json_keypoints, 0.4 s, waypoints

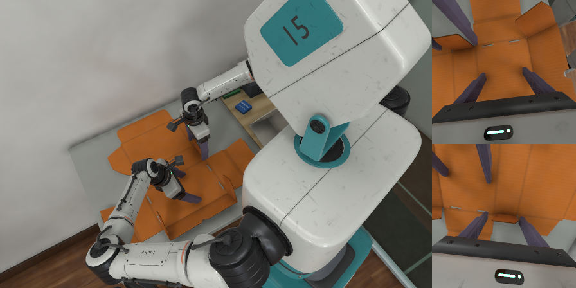R 517 -46 790, 0 0 -100, 97 -24 0, 90. L 431 79 759, -11 -45 -89, -97 24 0, 106. Base. Camera -67 376 1847, 43 -37 -82, -70 -71 -4
{"right": {"points": [516.9, -45.9, 910.1, 463.7, -32.5, 790.0, 570.6, -59.6, 790.2]}, "left": {"points": [444.7, 132.6, 865.2, 370.5, 93.8, 758.7, 492.4, 63.7, 758.8]}, "base": [0.0, 0.0, 0.000]}

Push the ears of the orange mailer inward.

{"right": {"points": [505.4, -42.8, 921.1, 451.7, -29.4, 801.2, 558.7, -56.1, 801.0]}, "left": {"points": [440.6, 133.3, 852.1, 366.6, 96.2, 745.1, 487.5, 65.2, 745.0]}, "base": [-0.7, 0.0, 0.000]}
